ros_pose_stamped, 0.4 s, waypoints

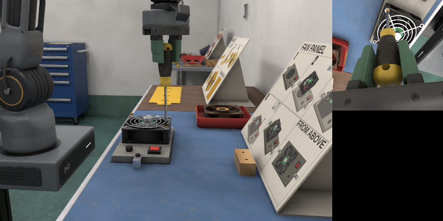R 441 -49 231, 0 1 -100, -82 -57 -1, 31. Base. Camera 503 -768 288, -8 97 -25, 100 9 1
pose: {position: {x: 0.4413, y: -0.0489, z: 0.2312}, orientation: {x: -0.885, y: 0.465, z: 0.001, w: 0.005}}
gripper: {position: 0.0313}
base: {forward: 0.0000, left: 0.0000, turn_left: 0.000}

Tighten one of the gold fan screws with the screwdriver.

pose: {position: {x: 0.4423, y: -0.0471, z: 0.2271}, orientation: {x: -0.762, y: 0.648, z: 0.001, w: 0.002}}
gripper: {position: 0.0218}
